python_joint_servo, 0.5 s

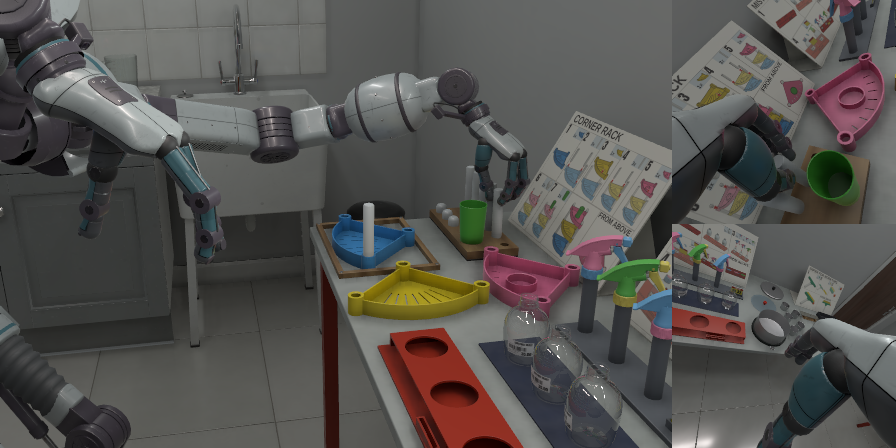R joints 106 65 -34 125 -105 105 -132, 614 -322 358, 0 0 -100, 100 0 0, 119, tips 21 -14 152, 30 130 154, 6 130 155. L joints 89 59 -30 68 74 -73 -20, 852 629 120, 0 0 -100, -97 26 0, 11, tips 21 -41 153, 34 -71 155, 9 -73 154. Torso joints 323. Base. Camera 1031 -910 624, -32 88 -35, 94 34 -1
right.servo_j([1.850, 1.138, -0.585, 2.190, -1.827, 1.824, -2.310])
right.gripper.move(0.119)
right.move_thumb(0.021, -0.014, 0.152)
right.move_index(0.030, 0.130, 0.154)
right.move_middle(0.006, 0.130, 0.155)
left.servo_j([1.550, 1.026, -0.526, 1.185, 1.291, -1.274, -0.342])
left.gripper.move(0.011)
left.move_thumb(0.021, -0.041, 0.153)
left.move_index(0.034, -0.071, 0.155)
left.move_middle(0.009, -0.073, 0.154)
torso.move(0.323)
base.move(0.000, 0.000, 0.000)

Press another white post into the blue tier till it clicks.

right.servo_j([1.849, 1.140, -0.584, 2.190, -1.826, 1.823, -2.310])
left.servo_j([1.578, 1.026, -0.525, 1.187, 1.286, -1.303, -0.335])
left.gripper.move(0.000)
left.move_thumb(0.024, -0.064, 0.144)
left.move_index(0.031, -0.059, 0.150)
left.move_middle(0.008, -0.063, 0.150)
